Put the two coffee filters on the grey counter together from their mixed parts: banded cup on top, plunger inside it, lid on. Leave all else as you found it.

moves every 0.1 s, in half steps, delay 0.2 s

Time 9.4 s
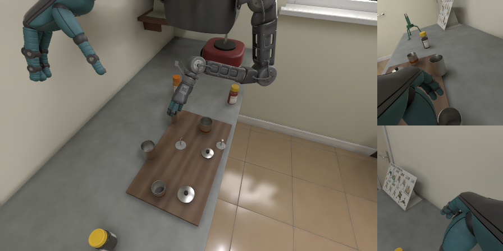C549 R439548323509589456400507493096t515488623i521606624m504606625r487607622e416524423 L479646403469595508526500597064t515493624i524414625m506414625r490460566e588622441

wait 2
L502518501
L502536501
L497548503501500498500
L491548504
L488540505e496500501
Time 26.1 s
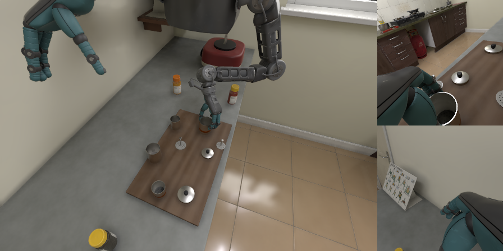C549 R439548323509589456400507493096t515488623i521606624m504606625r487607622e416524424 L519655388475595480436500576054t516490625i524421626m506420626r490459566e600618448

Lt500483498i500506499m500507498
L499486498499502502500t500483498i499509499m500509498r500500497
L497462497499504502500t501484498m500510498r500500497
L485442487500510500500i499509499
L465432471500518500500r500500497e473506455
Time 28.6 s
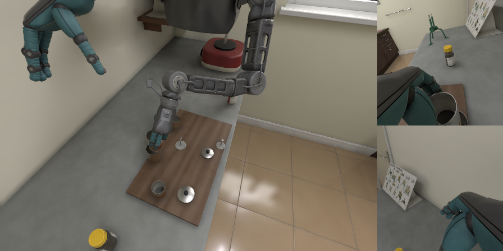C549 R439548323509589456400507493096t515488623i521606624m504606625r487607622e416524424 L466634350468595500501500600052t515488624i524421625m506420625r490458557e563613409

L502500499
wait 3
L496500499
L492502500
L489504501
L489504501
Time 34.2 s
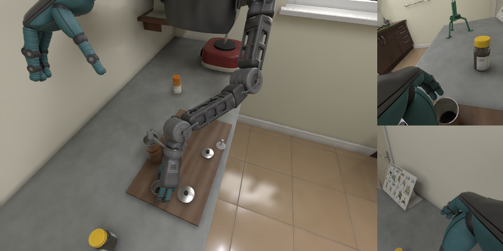C549 R439548323509589456400507493096t515488623i521606624m504606625r487607622e416524423 L473656311466594494482500598064t515492625i524413626m506413626r490460566e554604399

Lt500501500m500499500
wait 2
Lt500498500i500502500m500503500
Lt500489500i500512500m500512500
Lt500489500m500512500
Lt500489500i500511500m500511500
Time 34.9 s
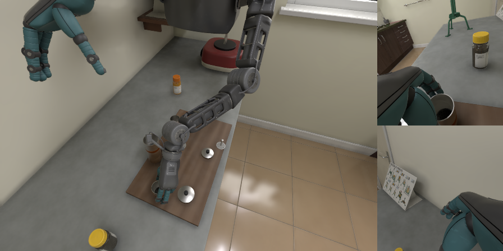C549 R439548323509589456400507493096t515488623i521606624m504606625r487607622e416524423 L472658311466594494482500598062t515492625i524415626m506414626r490460566e551604399

Lt500502500m500502500
Lt500496499i499502499m500502499
Lt501489498i499504499m500504498r500500497
Lt501482497i499505499m500506498
Li499507499r500500497
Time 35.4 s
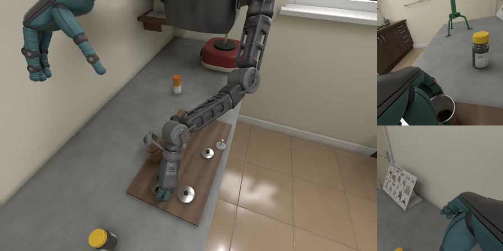C549 R439548323509589456400507493096t515488623i521606624m504606625r487607622e416524423 L472658311466594494482500598045t515485625i524426625m506425625r490460566e551604399

L500482500t501483497i499509498m500509498r500500497e510496493
L503458505500502500500r500500497
L510440522500504500500r500500497
L521440550502508501500r500500497
L529446573502510501500
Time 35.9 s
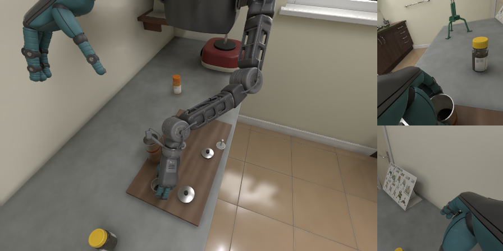C549 R439548323509589455400507493096t515488623i521606624m504606625r487607622e416524424 L472653311466594494483500599042t515483624i524426625m506426625r490460561e553603398

L534456587500510500500i499508499r500499498
L535466595500512500500e578522533
L536474600502514501500e578516533
L536480600502514501500r500499499e573512535
L532484601500514500500e569510536
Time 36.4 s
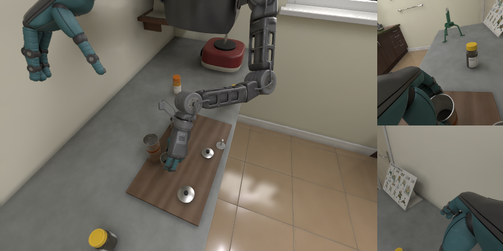C549 R439548323509589456400507493096t515488623i521606624m504606625r487607622e416524424 L480640333465594497492501600042t515483624i524426625m506426625r490459557e571610404

L531488602500514500500
L529490602502514501500r499499499
L527494603502514501500
L522496604502514501500
L517502607502514499500e545498538
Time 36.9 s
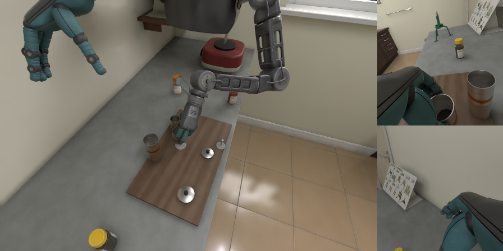C549 R439548323510589456400507493096t515488623i521606624m504606625r487607622e416524424 L489636360465594501505501600042t515483624i524426625m506426625r490457556e589612414

L510506605501512498500e536500535
L498510595500510500500e520506533
L485514581502508501500
L475514557
L469514535500502500500
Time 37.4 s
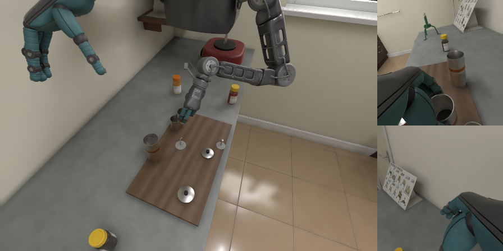C549 R439548323509589456400507493096t515488623i521606624m504606625r487607622e416524423 L491638387466594505515500599042t515483624i524426625m506426625r489457556e600613425

L475512516
Lt500484498
hold
hold
hold
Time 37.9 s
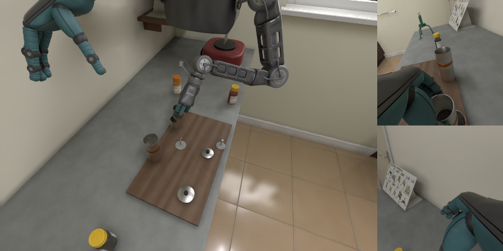C549 R439548323509589456400507493096t515488623i521606624m504606625r487607622e416524423 L486641393466594506517500599043t515484624i524426625m506426625r489457556e595616428

hold
hold
hold
L498500499
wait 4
L495502503
L491504504
L489504503
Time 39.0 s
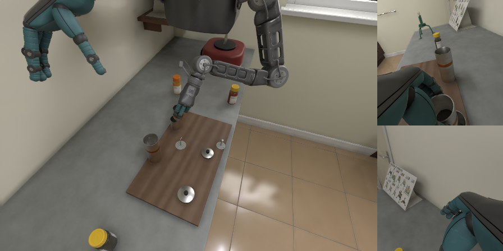C549 R439548323509589456400507493096t515488623i521606624m504606625r487607622e416524424 L486641393466594506517500599043t515484625i524426625m506426625r489457556e595616428

L489504501
L491506502
L491506504
L489504503
L491506502501500498500
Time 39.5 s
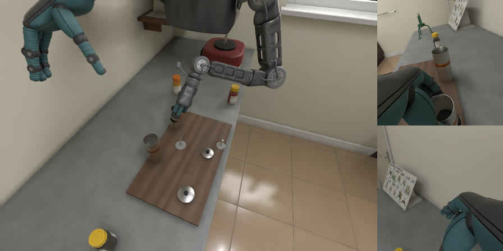C549 R439548323509589456400507493096t515488623i521606624m504606625r487607622e416524424 L483642394466594506517500599043t515484625i524426625m506426625r489457556e593617429

L496510499
L500512500
L502512501
L502512501
L500512500
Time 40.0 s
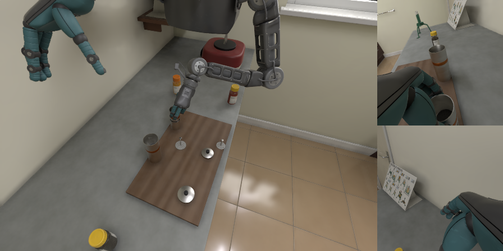C549 R439548323509589456400507493096t515488623i521606624m504606625r487607622e416524424 L482644394467594506517500599043t515484625i524426625m506426625r489457556e591618429

L500510500
L500506500
hold
hold
Lt500486498i500506499m500506499
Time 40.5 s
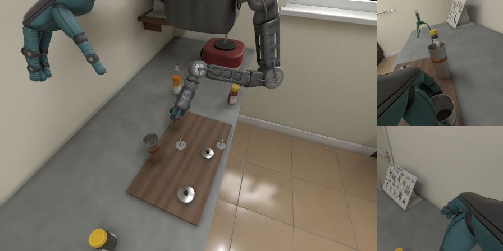C549 R439548323509589456400507493096t515488623i521606624m504606625r487607622e416524424 L482646394467594506517500599043t515484625i524426625m506426625r489457556e591618430

Lt500495500i500502500m500502500
Lt500501500i500499500m500499500
Lt500503500i499497500m500497500
Lt500505500i500495500m500495500
Lt500508500i500490500m500490500r500502504
Lt500505500i500492500m500493500r500501505
Lt500502500i500496500r500500506
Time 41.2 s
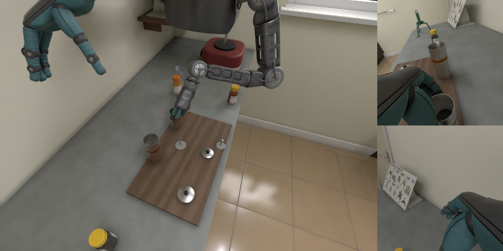C549 R439548323509589456400507493096t515488623i521606624m504606625r487607622e416524424 L482647394467594506517500599049t515487625i524423625m506423626r489457556e591618430

L500498500t500499500r501501506
L500484500
L500466500r501501503e496496486
L498456499
L501456498r500500501
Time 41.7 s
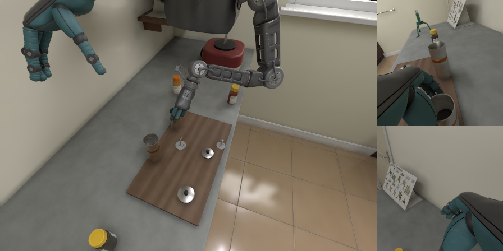C549 R439548323509589456400507493096t515488623i521606624m504606625r487607622e416524424 L482646394467594506517500599060t515491625i524416626m506416625r490459564e591618430

L500462500
L500470500
L500482500
hold
hold
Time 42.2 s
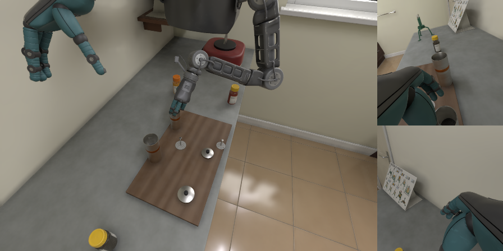C549 R439548323509589456400507493096t515488623i521606624m504606625r487607622e416524424 L482635394467594506517500599060t515491625i524416626m506416625r490460566e589618427

hold
Li499499500m500501500
Lt500504500i498494501m499509498
Lt500512500i495487500m499527483
Lt500518499i494483499m499535464
Lt501517498i494485497m501529454
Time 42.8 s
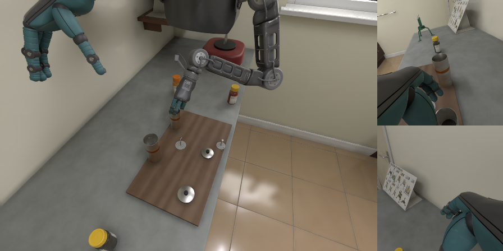C549 R439548323509589456400507493096t515488623i521606624m504606625r487607622e416524424 L482634394467594506517500599061t515493625i522412626m506422624r490460566e589618427

hold
Lt500505499m501504485
Lm500500496
hold
Lm500500499
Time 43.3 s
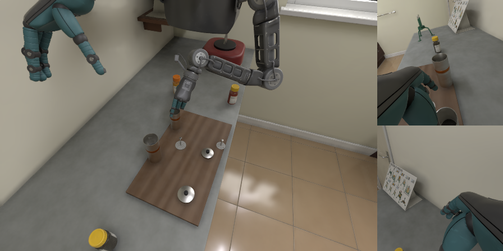C549 R439548323509589456400507493096t515488623i521606624m504606625r487607622e416524424 L482634394467594506517500599072t515512623i516395623m506457576r490460566e589618427

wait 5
L521502491500494500500t500493501i499512502
L545502482500488500500t500488501i499519502
L570506472500480500500t500486501i500517501e553484511
L582508467501472498500t500487500i500513500e558480515
L587508466501466498500t500487500i500512500e555480520
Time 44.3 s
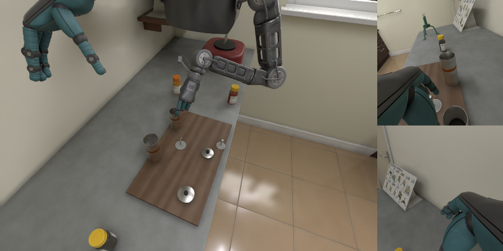C549 R439548323509589456400507493096t515488623i521606624m504606625r487607622e416524423 L488635391466594504511500599056t515503624i515409625m506457574r490460566e592617428

L582508467501464498500t500487500i500513500e548480522
L580510467501464498500t500488500i500512500e540484520
L578512468499464498500t500489500i500510500e536484521
L578514468499464498500t500491500i500505500e532486520
L576516468501464498500t500491500i500504500e530484519
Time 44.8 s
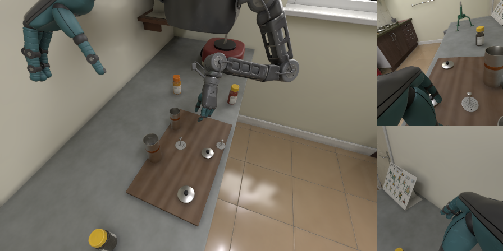C549 R439548323509589456400507493096t515488623i521606624m504606625r487607622e416524424 L510637382468594494480499598027t515484624i515428625m506457574r490460566e606612432

L579520464501466496500t500499500i500504500e529484516
L581524463501466496500t501495499i501510498m500500498r500500498e529482516
L573530465501470498500t500499500i500502500m500499500r499500500e525484513
L559534467499478498500t501493499i501505499m500500499r500500499
L538534476499486498500t500499501i499495501m500500501r500500501
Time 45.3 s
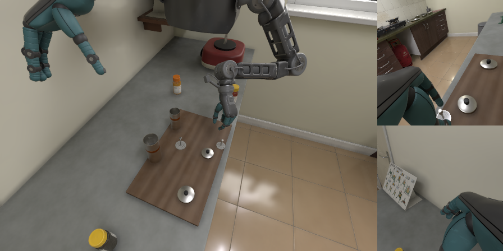C549 R439548323509589456400507493096t515488623i521606624m504606625r487607622e416524424 L531642373473595485450499587013t515475624i516437625m506457573r490460565e615607437

L519532485
L507522491500498500500
hold
hold
hold
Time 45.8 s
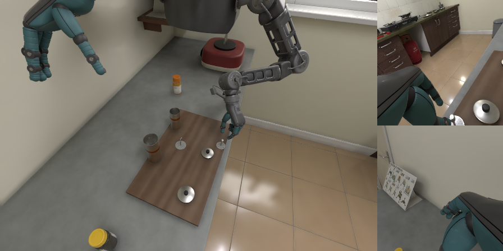C549 R439548323509589456400507493096t515488623i521606624m504606625r487607622e416524424 L539650367475595482443500582014t515474625i515433625m506456574r490460566e617606439

hold
hold
L498500501
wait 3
L495520495
L490538491
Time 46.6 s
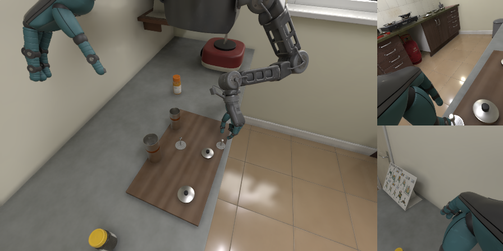C549 R439548323509589456400507493096t515488623i521606624m504606625r487607622e416524423 L538650368475595482443500582014t515474625i515433625m506456574r490460566e617606439

L488542492
L491534495
L495520496
hold
hold
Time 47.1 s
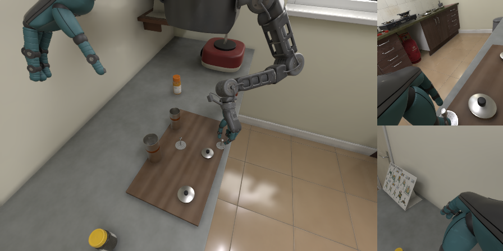C549 R439548323509589456400507493096t515488623i521606624m504606625r487607622e416524423 L536658366475595483443500582014t515474625i515433625m506456574r490460566e614609440

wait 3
Lt499493500i500505500
hold
Lt500493500i501505500
Lt501494499i501506500
Lt500494499
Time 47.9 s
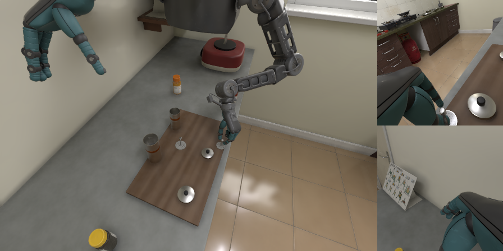C549 R439548323509589456400507493096t515488623i521606624m504606625r487607622e416524423 L536658366475595482443500582006t515468625i515437626m506456574r490460566e613609440

Lt500495500i500505500
Lt500498499i500503499
Lt501494498i501507497m500500498r500500498
Lt501492497i501509497m500500497r500500497
Lm500500497
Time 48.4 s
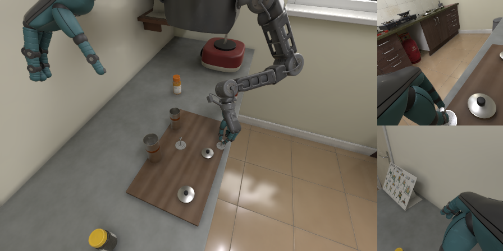C549 R439548323509589456400507493096t515488623i521606624m504606625r487607622e416524423 L536658366475595482443500582001t515464625i516441626m506456574r490460566e613609440

L500488500t501491497m500500497r500500497
L499464502500502500500m500500497r500500497e510492488
L490440505500508500500m500500497e509490482
L473424513500514500500i502509497m500500497r500500497e502494480
L454422524500518500500e488502478
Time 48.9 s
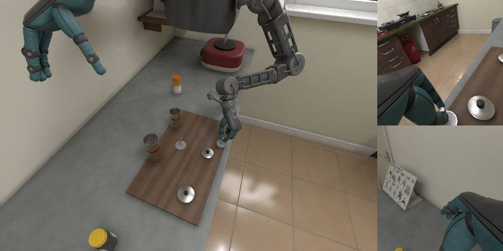C549 R439548323509589456400507493096t515488623i521606624m504606625r487607622e416524424 L536653366475595483444500583000t515463624i516442626m506456569r490460561e614608439

L436430534500522500500m500500497r500499497e476512476
L426442539500526500500e463520477
L419450543502528501500m500500497r500499498e453524476
L416458545502528501500e446526476
L414464546500526500500e440526479
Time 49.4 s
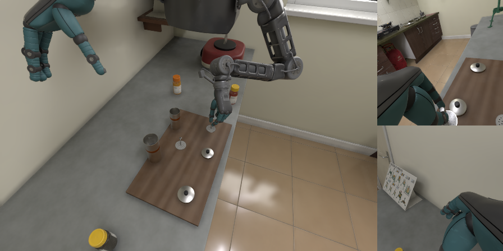C549 R439548323509589456400507493096t515488623i521606624m504606625r487607622e416524423 L521635375472595488461500592000t515464624i517442626m506456565r490459557e610610434

L413470548500526500500m500499498r500498499e435526481
L411476549499524502500e430524482
L416484547499522502500
L426490541500518500500
L441498533500512500500
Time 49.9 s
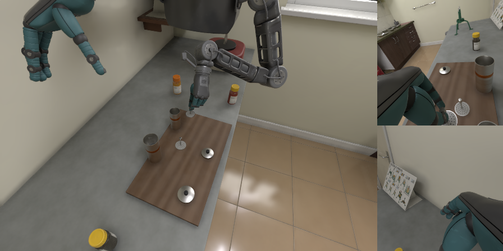C549 R439548323509589456400507493096t515488623i521606624m504606625r487607622e416524423 L498627388470595495484500599000t515464624i517442626m507455562r490457555e593617428

L455508525502506501500
L473510515
L488506507
hold
hold
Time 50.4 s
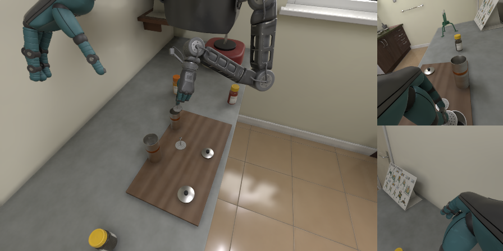C549 R439548323509589456400507493096t515488623i521606624m504606625r487607622e416524424 L485628395470595498491500600000t515464624i517442626m507455562r490456555e581620428

hold
hold
L502500499
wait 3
L490504499498500499500
L482506499
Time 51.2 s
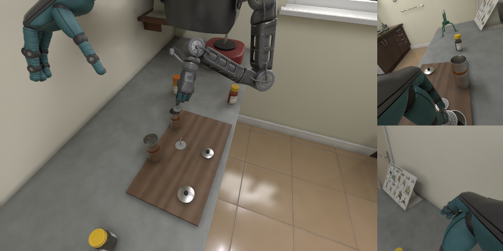C549 R439548323509589456400507493096t515488623i521606624m504606625r487607622e416524424 L485628395470595498491500600000t515464624i517442626m507455562r490456555e581620428

L481508501e486500492
L487510501
L496512499t502492498
L498516499
L500528500
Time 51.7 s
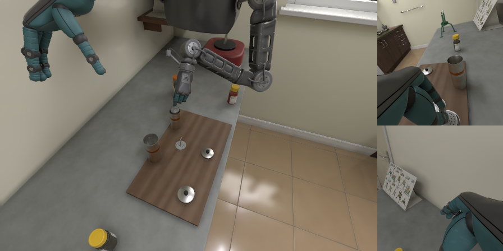C549 R439548323509589456400507493096t515488623i521606624m504606625r487607622e416524424 L482630394470595497491500600000t515464624i517442626m507455562r490456555e578621427

L500540500
L499542502
L502538501
L502526501
L500516500
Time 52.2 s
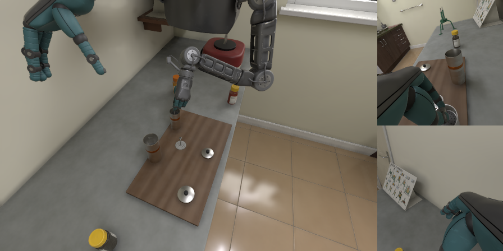C549 R439548323509589456400507493096t515488623i521606624m504606625r487607622e416524424 L482638394470595497491500600000t516464624i517442626m507455562r490456555e581621429

hold
hold
hold
Lt501493498i500506498
Lt500498499i500502499
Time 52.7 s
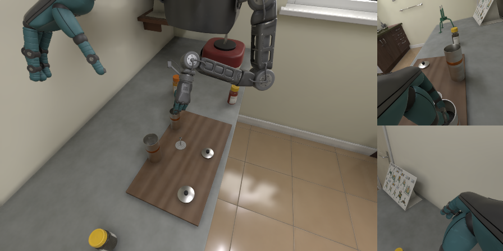C549 R439548323509589456400507493096t515488623i521606624m504606625r487607622e416524424 L482641394470595497491500600000t516464624i517442626m507455562r490456555e582621430

Lt500501500i500499500
Lt500503500i500497500
Lt500504500i500496500
Li500497500
Lm500500502r500502503
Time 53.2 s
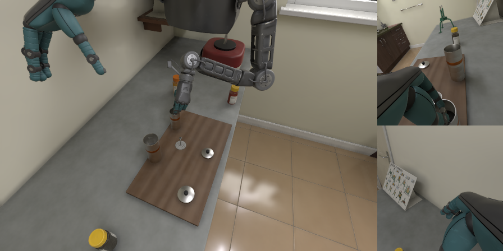C549 R439548323509589456400507493096t515488623i521606624m504606625r487607622e416524424 L482641394470595497491500600004t515466624i516440626m507455562r490456555e582621430

Lr500502504
Li499499500
Lm500500502
Lt500502500
Lm500500502
